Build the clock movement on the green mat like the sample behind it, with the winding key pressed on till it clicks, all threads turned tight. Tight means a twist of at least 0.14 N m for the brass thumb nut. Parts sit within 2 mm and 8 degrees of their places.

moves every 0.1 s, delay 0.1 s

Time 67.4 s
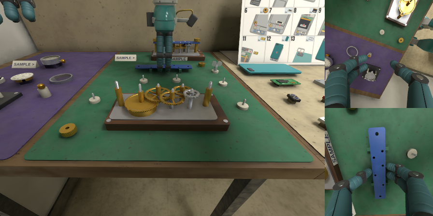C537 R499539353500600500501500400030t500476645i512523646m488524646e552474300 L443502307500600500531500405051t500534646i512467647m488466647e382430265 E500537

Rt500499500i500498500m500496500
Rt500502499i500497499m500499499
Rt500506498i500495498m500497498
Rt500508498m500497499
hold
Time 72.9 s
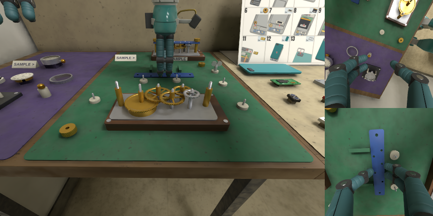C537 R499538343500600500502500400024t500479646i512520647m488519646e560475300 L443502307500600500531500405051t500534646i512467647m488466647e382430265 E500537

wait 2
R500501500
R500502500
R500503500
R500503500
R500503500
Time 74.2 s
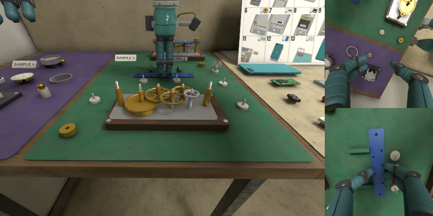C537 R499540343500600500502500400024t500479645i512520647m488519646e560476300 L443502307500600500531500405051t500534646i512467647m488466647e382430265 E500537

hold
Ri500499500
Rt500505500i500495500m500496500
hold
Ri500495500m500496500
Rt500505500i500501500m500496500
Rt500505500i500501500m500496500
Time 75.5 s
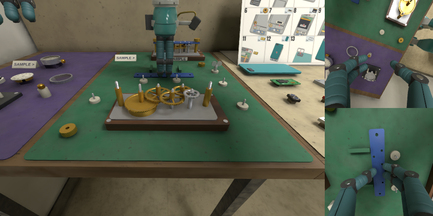C537 R499539344500600500502500400013t500486646i512516646m488516647e560476300 L443502307500600500531500405051t500534646i512467647m488466647e382431265 E500537

hold
R500499500
R500493500
R500484500
R500472499
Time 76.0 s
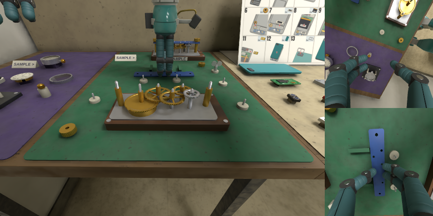C537 R499538343500600500501500400013t500486645i512516646m488515647e560475300 L443502307500600500531500405051t500534646i512467647m488466647e382430265 E500537

R500464494
R499465479
R499472462499500500500
R499479453
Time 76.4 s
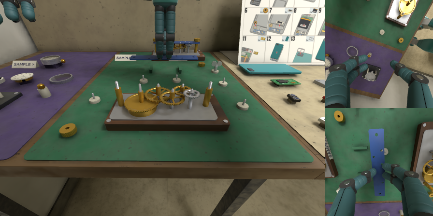C537 R499524337500600500501500400013t500486645i512516646m488515647e564469301 L443502307500600500531500405051t500534646i512467647m488466647e382430265 E500537

R500484449
R499487448
R499487448
R499493450
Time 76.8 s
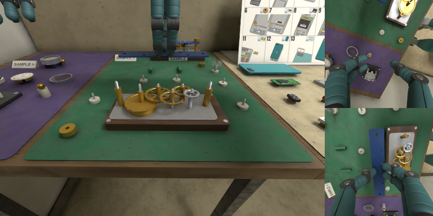C537 R499517316500600501501501400013t500486645i512516646m488515647e572467300 L443502307500600500531500405051t500534646i512467647m488466647e382430265 E500537

R500500455
R500511470
R499518486
R499515496
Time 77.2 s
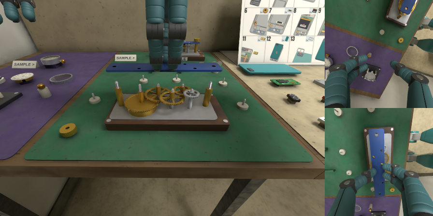C537 R499518300500600501501501400013t500486645i512516646m488515647e574468300 L443502307500600500531500405051t500534646i512467647m488466647e382430265 E500537

R500507499499500500500
R500502500
hold
hold
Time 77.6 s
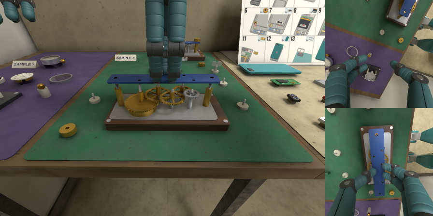C537 R499521300500600500501500400013t500486645i512516646m488515647e574470300 L443502307500600500531500405051t500534646i512467647m488466647e382430265 E500537

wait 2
R500502500
R500504500
R500504500
R500503500
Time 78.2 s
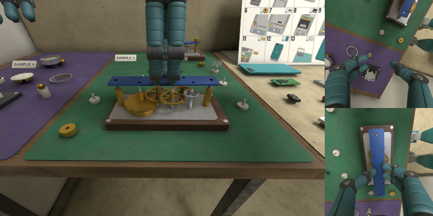C537 R499522300500600500501500400013t500486645i512516646m488515647e574471300 L443502307500600500531500405051t500534646i512467647m488466647e382430265 E500537

R500502500
hold
hold
R500502500
R500504500
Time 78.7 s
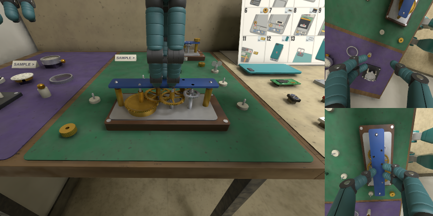C537 R499523300500600499501499400013t500486645i512516646m488515647e574472299 L443502307500600500531500405051t500534646i512467647m488466647e382430265 E500537

R500505500
R500504500
Rt500501499i500501500m500499499
R500501500t500493500i500506501m500506500
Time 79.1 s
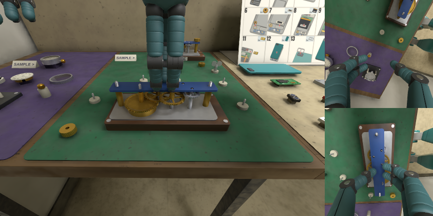C537 R499525300500600500501500400013t500486645i512516646m488515647e574473299 L443502307500600500531500405051t500534646i512467647m488466647e382430265 E500537

Rt500488501i500510501m500510500
Rt500488500m500510500
Rt500492500i500506500
hold
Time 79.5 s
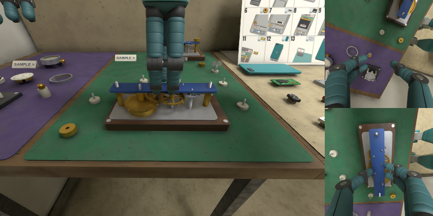C537 R499526300500600500501500400030t500476646i512523647m488523647e574473299 L443502307500600500531500405051t500534646i512467647m488466647e382430265 E500537

Rt500499500
hold
hold
R500490500 L501502498500495500500t500494500i500505500m500505500
R501481502500499500500 L503505496500489500500
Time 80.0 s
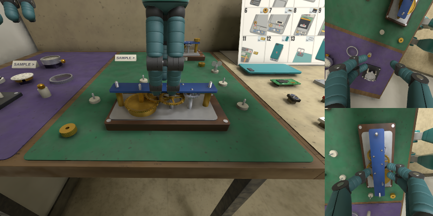C537 R499525299500600499501499400036t500473645i512526647m488526646e574473299 L443502307500600500532500405051t500534646i512467647m488467647e382430265 E500537

R504478508500492500500 L505508494500481500500t500494500i500505500m500505500
R508482516500482500500 L508510492500475500500t500494500i500505500m500506500
R512491524500473500500t500503499i500497499m500497499 L509512491500471500500i500505500m500506500
R514501528500468500500t500502500i500498500m500498500 L509513490500469500500t500497499i500502500m500502499e505497504
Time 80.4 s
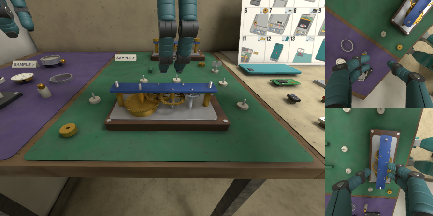C537 R502517304500600500519500402036t500473645i512526647m488526646e575468300 L446506304500600500559500419037t500527646i512473647m488473647e383431266 E500537

R515506529500466500500t500503500i500498500m500498500 L509513489499468500500t500497499i500502500m500502499
R516506530501465500500t500504499i500497499m500497499 L509512490500467500500t500500499i500502500m500501500
R516506530501465500500t500501500i500499500m500499500 L508513490500468500500t500501500
R515506530501465500500t500499500m500500501 L509513490500468500500i500501500
